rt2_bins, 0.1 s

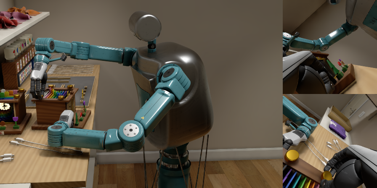R 627 0 153, -1 0 -100, 52 85 -1, 16, tips 15 33 123, 23 64 124, 6 64 124. L 511 66 28, -24 -73 -64, 20 60 -77, 0, tips 21 -44 81, 17 -50 125, 6 -44 75. Base. Camera 705 1598 638, -30 -91 -30, -95 31 1

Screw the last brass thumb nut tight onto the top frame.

0 127 128 127 128 129 88 252 128 127 130 128 128 129 128 129 128 128 128 128 128 128 128 255 128 128 128 128 128 128 128 128 128 128 128 128
